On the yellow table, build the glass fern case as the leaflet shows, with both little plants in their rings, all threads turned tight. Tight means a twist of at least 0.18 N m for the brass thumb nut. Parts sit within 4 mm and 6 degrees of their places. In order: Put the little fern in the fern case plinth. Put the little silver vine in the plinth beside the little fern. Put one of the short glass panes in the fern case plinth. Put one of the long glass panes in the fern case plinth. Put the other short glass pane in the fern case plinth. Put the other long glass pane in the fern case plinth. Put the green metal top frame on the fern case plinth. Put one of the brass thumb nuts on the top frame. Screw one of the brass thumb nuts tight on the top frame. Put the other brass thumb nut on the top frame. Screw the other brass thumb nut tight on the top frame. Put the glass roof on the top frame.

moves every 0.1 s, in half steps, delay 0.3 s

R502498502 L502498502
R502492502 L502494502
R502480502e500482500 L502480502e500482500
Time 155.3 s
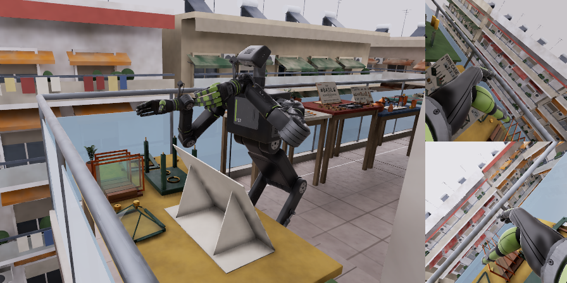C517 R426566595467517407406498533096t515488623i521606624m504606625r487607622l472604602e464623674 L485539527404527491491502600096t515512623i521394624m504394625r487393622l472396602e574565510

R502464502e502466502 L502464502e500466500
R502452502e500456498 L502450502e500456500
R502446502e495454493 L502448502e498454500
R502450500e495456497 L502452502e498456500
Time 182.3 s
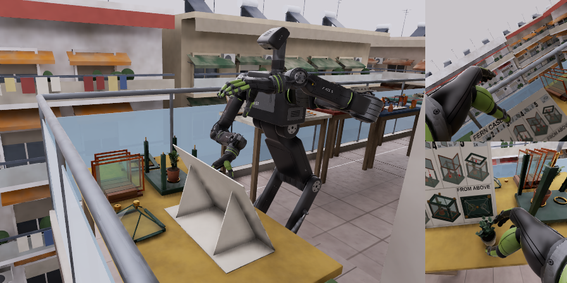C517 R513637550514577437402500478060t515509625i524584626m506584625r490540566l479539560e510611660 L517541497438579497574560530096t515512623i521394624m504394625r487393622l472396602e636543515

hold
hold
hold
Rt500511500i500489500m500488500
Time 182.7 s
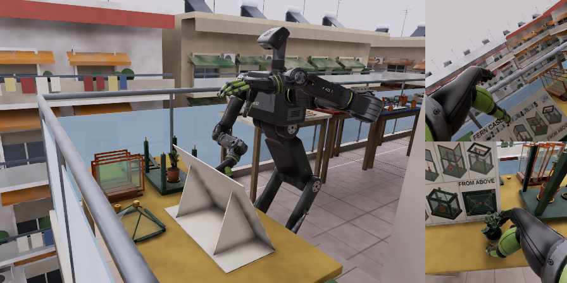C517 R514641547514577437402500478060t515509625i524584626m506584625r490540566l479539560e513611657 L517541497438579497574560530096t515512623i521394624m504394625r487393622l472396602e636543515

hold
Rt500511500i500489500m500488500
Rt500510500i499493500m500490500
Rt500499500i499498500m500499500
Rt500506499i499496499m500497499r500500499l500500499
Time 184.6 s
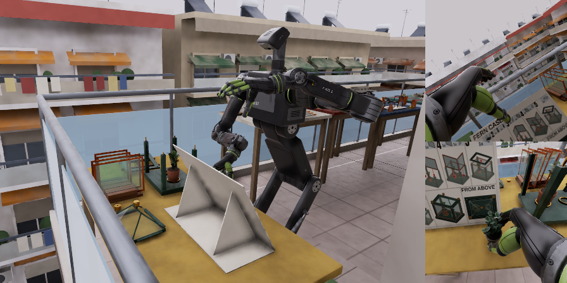C517 R514636547514577437402500478037t515520625i524572626m506571625r491540558l479540553e511610656 L517541497438579497574560530096t515512623i521394624m504394625r487393622l472396602e636543515

R465400531500482500500r500502499l500501499e444464507
R459404532500482500500e443460511
R454410535500484500500e444458515
R446414537500484500500e443454523
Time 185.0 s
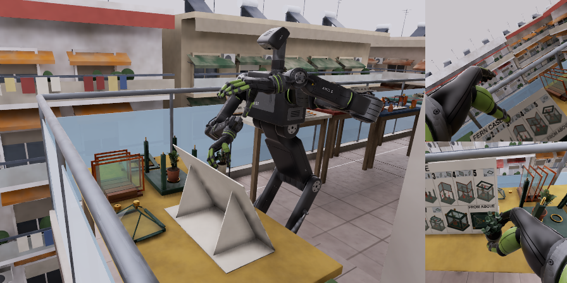C517 R510612551520577439405500469037t515519625i524571626m507571625r490541557l478541552e501604656 L517541497438579497574560530096t515512623i521394624m504394625r487393622l472396602e636543515

R438420539500482500500e445454531
R431430542500482500500e449456541
R423442546498484500500e455458550
R413454547498486498500
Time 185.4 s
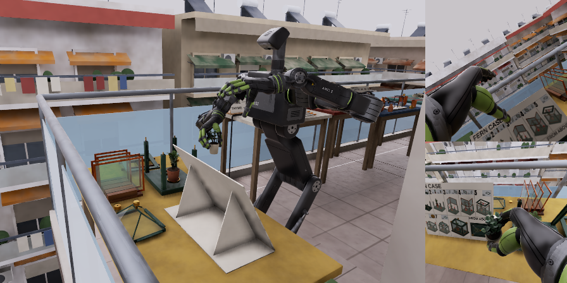C517 R500593558527577442410500457037t515519625i524571626m507571625r490543556l478542551e489595660 L517541497438579497574560530096t515512623i521394624m504394625r487393622l472396602e636543515

R412470550500486498500
R410490550500486500500
R410510550500486500500
R415532547498488500500
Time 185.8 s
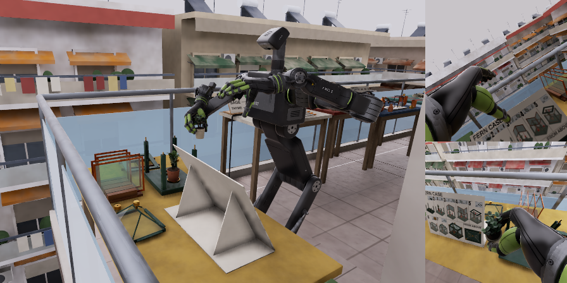C517 R486581567533577445415499447037t515519625i524571626m507571625r490543556l478542551e479586671 L517541497438579497574560530096t515512623i521394624m504394625r487393622l472396602e636543515

R421550544498492500500
R430566540500494500500
R442576536500494500500
R454584534
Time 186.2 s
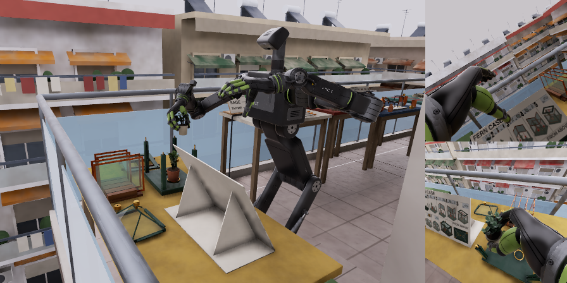C517 R464582578540577450422500438037t515519624i524571626m507571625r490543556l478542551e477583684 L517541497438579497574560530096t515512623i521394624m504394625r487393622l472396602e636543515

R461592530500498500500
R468594527498498500500
R476596523498498500500
R483586520
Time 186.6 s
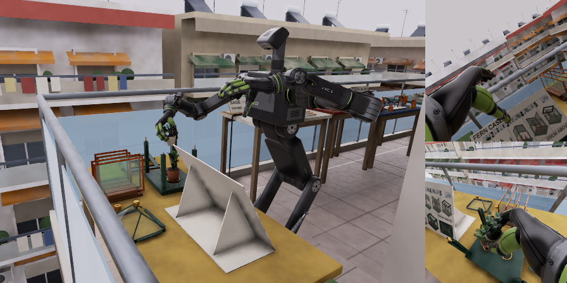C517 R450599586542577452425500434037t515519624i524571626m507571625r490543556l478542551e480586692 L517541497438579497574560530096t515512623i521394624m504394625r487393622l472396602e636543515

R489568514
R494540509500500502500
R499516504
hold
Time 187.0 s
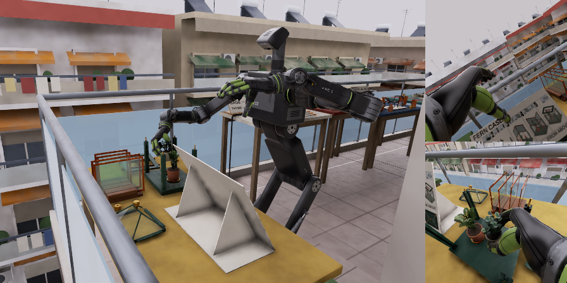C517 R445620591543576452426500433037t515519624i524571626m507571625r490543556l478542551e484592693 L517541497438579497574560530096t515512623i521394624m504394625r487393622l472396602e636543515

hold
hold
hold
R498514502
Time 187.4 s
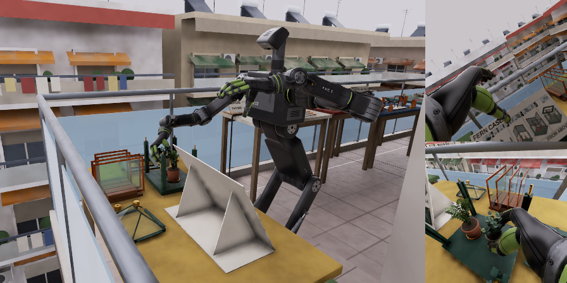C517 R444626592543577452426500433037t515519624i524571626m507571625r490543556l478542551e486594693 L517541497438579497574560530096t515512623i521394624m504394625r487393622l472396602e636543515

R498528500500498502500
R502532500
R502526502
R500520502
R500516502
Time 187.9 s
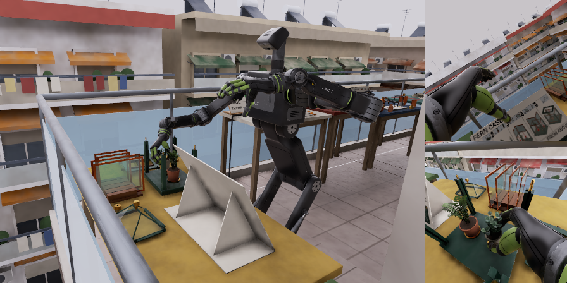C517 R444628592543577453426500433037t515519624i524571626m507571625r490543556l478542551e486595692 L517541497438579497574560530096t515512623i521394624m504394625r487393622l472396602e636543515

R500508502
hold
hold
hold
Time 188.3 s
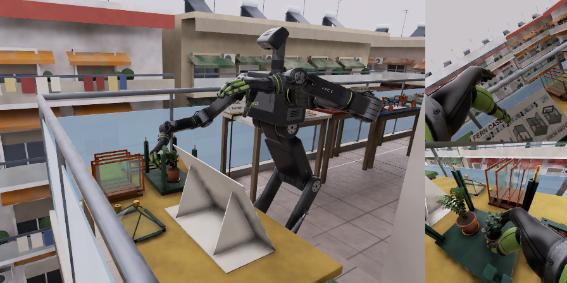C517 R444634592543577453427499432037t515519624i524571626m507571625r490543556l478542551e487596691 L517541497438579497574560530096t515512623i521394624m504394625r487393622l472396602e636543515

hold
Rt502514498i499493499m499493498
Rt501505499i500497499m500498499
Rt500499500i500501500m500501500
Rt500497500i500503500m501503500
Rt500495500i500505500m500505500
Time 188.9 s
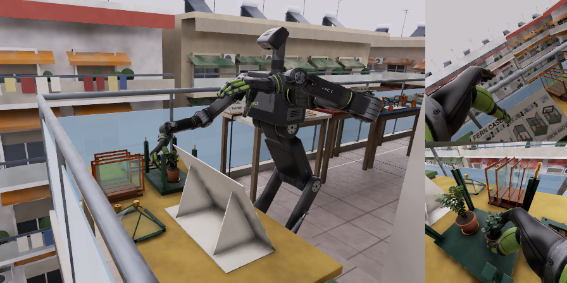C517 R444635592543577453427499432037t515519625i524572626m506571625r490543556l478542551e488596690 L517541497438579497574560530096t515512623i521394624m504394625r487393622l472396602e636543515

Rt500495500i500507500m500507500r500498504l500498504
Rt500498500i500504500m500505500r500499504l500499503
Rt500501500m500502500r500498507l501498506
R501498504
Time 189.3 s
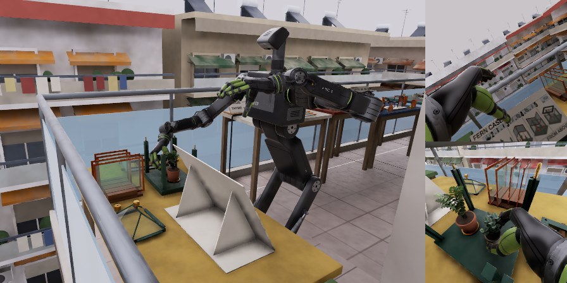C517 R443635592543577453427499432045t515515625i524576626m507575625r490543556l478542551e488596690 L517541497438579497574560530096t515512623i521394624m504394625r487393622l472396602e636543515

R497486515r500500504l500500503
R491472528r500500502l500500502
R488458541r500500502l500500502e488476535
R487452549
